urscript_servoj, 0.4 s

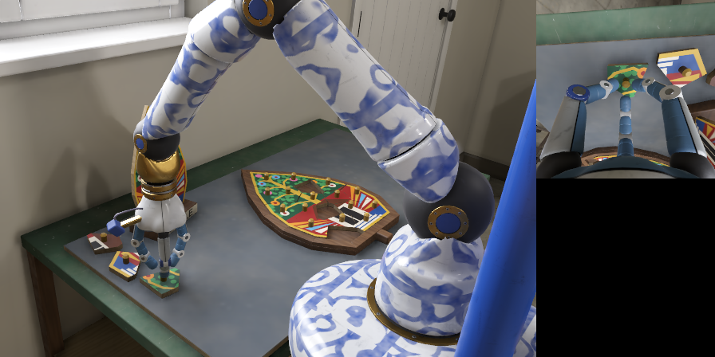R joints -24 42 -13 105 14 35 36, 503 116 62, -1 0 -100, 84 -55 -1, 23, tips 0 -20 147, 16 10 147, -17 9 147. Torso joints 509. Base. Camera -137 612 653, 56 -69 -45, -76 -65 6
servoj([-0.4264, 0.7244, -0.2186, 1.8323, 0.2508, 0.6193, 0.6323])
rq_move(214)
set_thumb([0.000, -0.020, 0.147])
set_index([0.016, 0.010, 0.147])
set_middle([-0.017, 0.009, 0.147])
set_torso([0.509])
set_base([0.000, 0.000, 0.0000])

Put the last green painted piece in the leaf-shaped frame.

servoj([-0.4136, 0.7745, -0.2027, 1.8261, 0.2637, 0.5742, 0.6214])
rq_move(235)
set_thumb([0.000, -0.014, 0.147])
set_index([0.011, 0.007, 0.147])
set_middle([-0.012, 0.006, 0.147])
set_base([0.000, 0.000, -0.0001])
